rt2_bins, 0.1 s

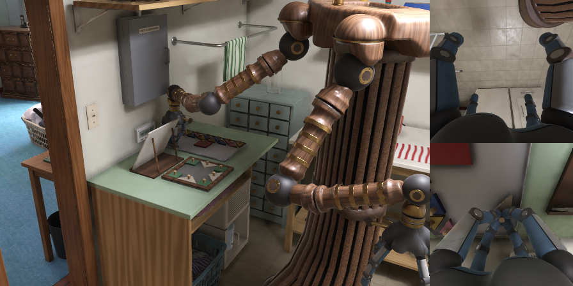R 546 -752 40, 4 -4 -100, 100 4 4, 9, tips 0 -14 178, 15 0 178, 0 15 178, -13 0 179. L 80 622 137, 0 0 -100, 0 -100 0, 195, tips 0 110 179, 110 0 179, 0 -110 179, -110 0 179. Base. Camera 823 1430 959, -21 -89 -39, -97 23 1

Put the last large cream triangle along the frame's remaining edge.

0 126 131 138 128 128 124 255 128 128 128 128 128 128 128 128 128 128 128 128 128 128 128 128 128 128 0 128 128 128 128 128 128 128 128 128 128 128 128 128 128 128
